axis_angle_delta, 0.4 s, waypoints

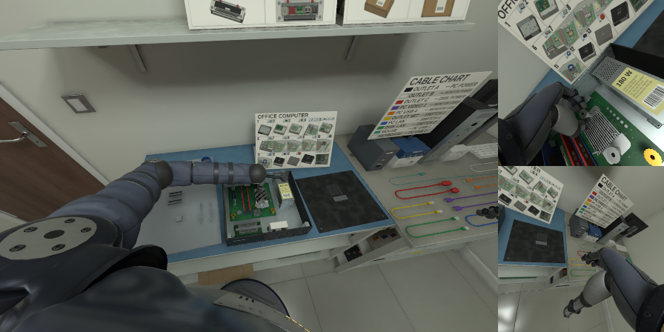R 409 -410 374, 0 0 -100, 100 0 0, 96, tips 15 -12 123, 21 106 124, 4 106 125, -13 107 122, -28 104 102. L 551 142 67, -7 -2 -100, -97 -24 8, 19, tips 17 -29 124, 24 -63 125, 7 -63 124, -10 -43 56, -22 -42 51. Base. Camera 121 28 727, 60 24 -76, 37 -93 0

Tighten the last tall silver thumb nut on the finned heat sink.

right position: 0.2 0.0 -0.1
left position: 0.1 0.2 -0.1; rotation: -0.07 0.09 0.99 55.0; gripper: 2.0; thumb: 0.0 -0.1 0.0; index: 0.0 0.0 0.0; middle: 0.0 -0.1 0.0; ring: 0.0 0.0 0.0; little: 0.1 0.1 0.1
